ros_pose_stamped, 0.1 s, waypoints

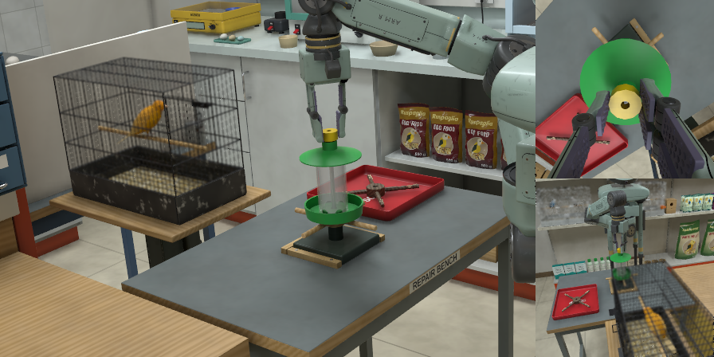R 728 -110 239, 0 0 -100, 60 80 0, 30. Base. Camera -331 1054 701, 69 -65 -33, -71 -70 -9
pose: {position: {x: 0.7284, y: -0.1104, z: 0.2389}, orientation: {x: 0.317, y: 0.949, z: -0.001, w: 0.001}}
gripper: {position: 0.0297}
base: {forward: 0.0000, left: 0.0000, turn_left: 0.000}

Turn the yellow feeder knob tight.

pose: {position: {x: 0.7289, y: -0.1112, z: 0.2387}, orientation: {x: 0.453, y: 0.892, z: 0.001, w: 0.000}}
gripper: {position: 0.0201}
base: {forward: -0.0005, left: 0.0003, turn_left: 0.000}
